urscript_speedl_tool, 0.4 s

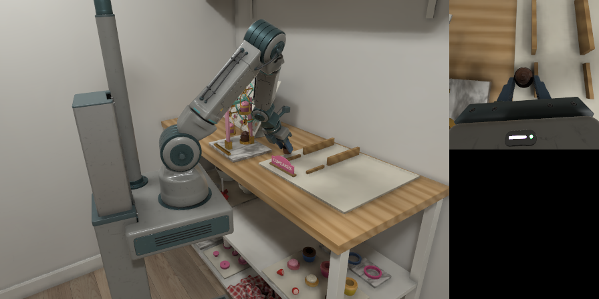R 227 547 1270, 45 84 32, 60 -1 -80, 41. Base. Camera 1464, -2 39 92, 100 5 0

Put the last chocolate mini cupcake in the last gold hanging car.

speedl(in_tool([0.078, -0.012, -0.091, 0.00, -0.01, 0.03]), a=5)
rq_move(162)
set_base([0.000, 0.000, 0.000])
